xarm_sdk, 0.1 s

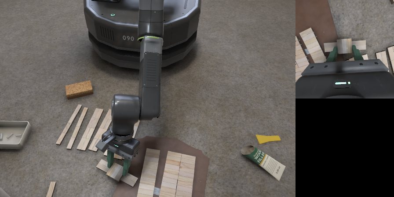R 77 -748 28, -8 -34 -94, -96 28 -2, 46. Camera 238 -1070 732, -13 66 -74, 98 20 0
arm.set_servo_cartesian([76.5, -747.8, 28.1, -178.5, -20.3, -107.0])
arm.set_gripper_position(357)

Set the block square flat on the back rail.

arm.set_servo_cartesian([76.3, -747.1, 27.0, -178.8, -19.8, -106.9])
arm.set_gripper_position(543)
